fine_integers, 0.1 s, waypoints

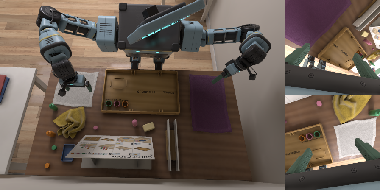R 445 -358 292, 0 0 -100, 0 -100 0, 110. L 345 400 295, 12 -38 -92, 53 -76 38, 110. Base. Camera 831 -15 1157, -39 -1 -92, -4 100 1
44488,-35833,29214,-31393,39,-4,11000,34499,39952,29516,26142,7898,40,11000,0,0,0

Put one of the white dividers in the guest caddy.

44475,-35745,29260,-31415,20,-11,11000,34824,38991,29098,25350,8505,-357,11000,10,-20,0
